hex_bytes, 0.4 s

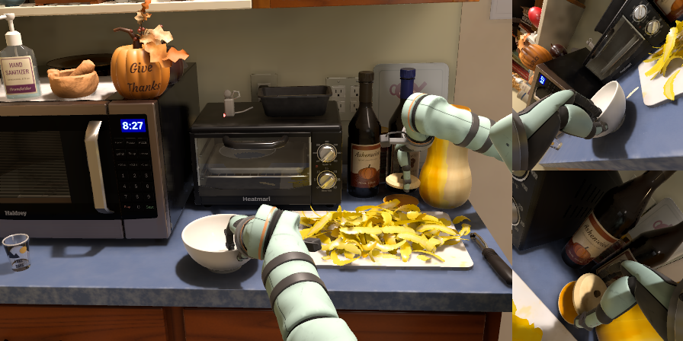R 306 475 1166, 0 100 0, 1 0 100, 70, tips 13 -1 104, 17 81 105, 3 82 105. L -47 483 871, -19 90 40, 38 44 -81, 1, tips 13 -36 104, 18 -49 105, 3 -50 106. Camera 541, -1 35 94, 100 4 0

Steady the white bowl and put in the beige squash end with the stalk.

81071370080C7FA71550B800800800800800800800800800800800800800800800FFF800800800800800800800800800
